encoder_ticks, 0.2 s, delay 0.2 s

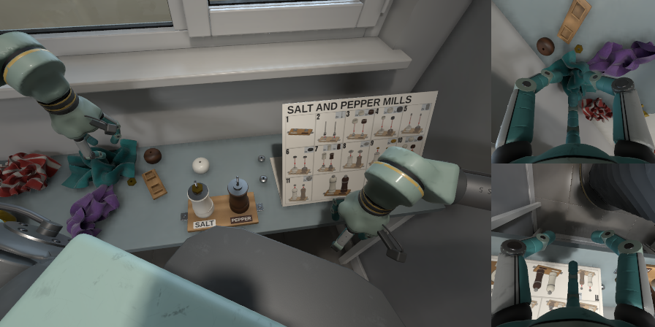R joints 80 35 -95 128 -137 105 142, 365 -122 88, 0 0 -100, -15 99 0, 63, tips 0 -40 147, 34 20 147, -34 20 146. L joints 13 113 -29 126 -111 72 -140, 317 509 193, 14 12 -98, -85 -49 -18, 38, tips 0 27 147, 23 -14 147, -23 -14 147. Torso joints 364. Base. Head 21 52. Camera 94 29 611, 57 22 -79, 37 -93 0
2954,2446,968,3506,491,3242,3666,63,0,-40,147,34,20,147,-34,20,146,2198,3329,1715,3479,782,2873,460,38,0,27,147,23,-14,147,-23,-14,147,364,0,0,2048,2292,2641

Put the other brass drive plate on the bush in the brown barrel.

2954,2446,967,3505,491,3242,3666,63,0,-40,147,34,20,147,-34,20,146,2395,3236,1488,3410,745,2911,373,38,0,27,147,23,-14,147,-23,-14,147,364,0,0,2048,2292,2641
